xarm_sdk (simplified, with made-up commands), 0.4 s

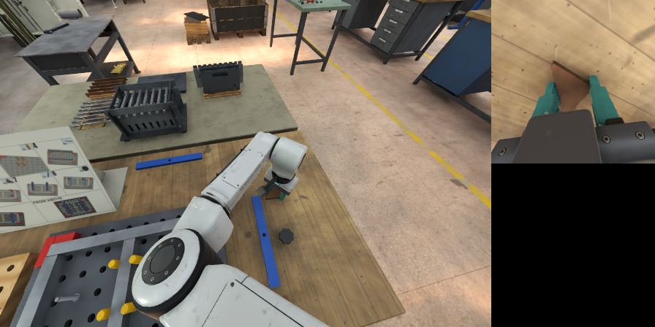R 744 15 -16, 0 0 -100, -76 -65 0, 44. Base. Head -12 55. Camera 513 180 543, 56 -12 -82, -21 -98 0
arm.set_servo_cartesian([744.1, 15.5, -15.7, 179.9, 0.0, -49.2])
arm.set_gripper_position(398)
base.move(0.0, 0.0, 0.0)
head.move(-11.9, 55.0)

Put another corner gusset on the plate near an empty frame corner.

arm.set_servo_cartesian([743.2, 16.4, -8.6, 179.9, 0.0, -49.1])
arm.set_gripper_position(266)
base.move(0.0, -0.1, 0.0)
head.move(-11.8, 55.1)
